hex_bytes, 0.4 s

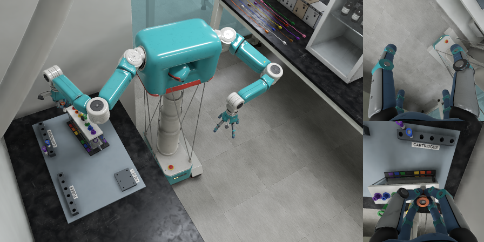R -498 1247 1030, 0 100 0, 14 0 99, 7, tips 0 -11 123, 10 0 123, 0 9 123, -11 0 122. L 373 1331 1014, 0 100 0, -90 0 -44, 126, tips 0 73 123, 73 0 123, 0 -73 123, -73 0 123. Base. Camera 1483, 7 79 61, 100 -9 0

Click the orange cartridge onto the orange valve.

6059DD84480C817789FFF800800800800800800800800800800800800800800800800800800000800800800800800800800800800800800800800800800
